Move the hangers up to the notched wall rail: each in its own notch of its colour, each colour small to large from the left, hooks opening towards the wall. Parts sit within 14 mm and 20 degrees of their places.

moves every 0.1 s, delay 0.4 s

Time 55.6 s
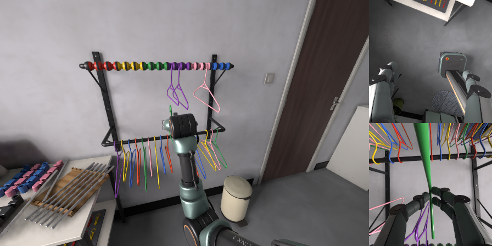C523 R487562396478536591403500476001t500491646i512509647m488509647e517615313 L379574243501600500587500550126t500575645i512426647m488426647e393519165 E470523

R480453512505500502500
R480455513505500502500
R480455514504500501500
R481457516504500501500
R483461517505499502500
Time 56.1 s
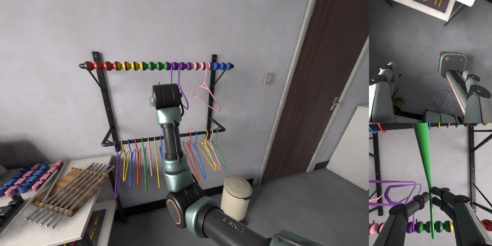C523 R475537402477529593403500476001t500491646i512509647m488509647e505594319 L379574243501600500587500550126t500575645i512426647m488426647e393519165 E470523

R487469520504499502500
R492479520503500501500
R497489512502500501500
R500496503
hold
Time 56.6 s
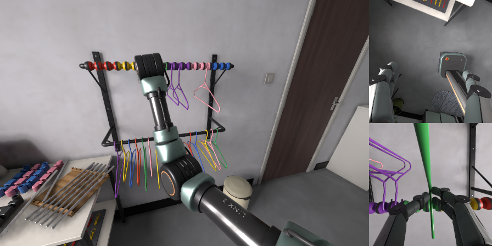C523 R464514411476521595403499476001t500491646i512509647m488509647e501572323 L379574243501600500587500550126t500575645i512426647m488426647e393519165 E470523

hold
R499501512500499500500
R496502524499499500500
R497504523498499500500
R497507516
